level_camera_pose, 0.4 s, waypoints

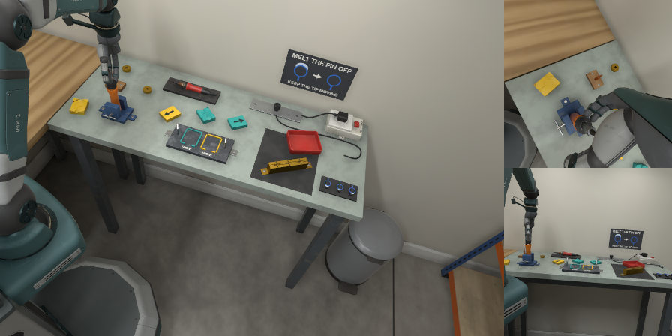R -327 705 826, 5 80 -60, -7 61 79, 67, tips 15 6 124, 23 88 125, 7 88 125. Base. Camera 860, 11 79 60, 99 -14 0
R418676457505580440493561579067t500500500i500500500m500500500 B500500500

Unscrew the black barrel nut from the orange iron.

R417676457455580460560561553066
